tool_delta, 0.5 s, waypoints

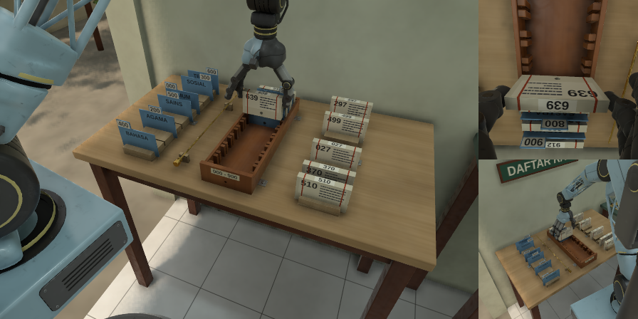R 60 484 866, -1 100 1, -91 -1 40, 118, tips 0 -73 177, 30 98 175, 0 69 179, -30 95 176. Base. Camera 613, -1 64 77, 100 2 0

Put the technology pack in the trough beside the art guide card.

R500499509500500500485t500509501i500500500m500486501r500500500 B500500500
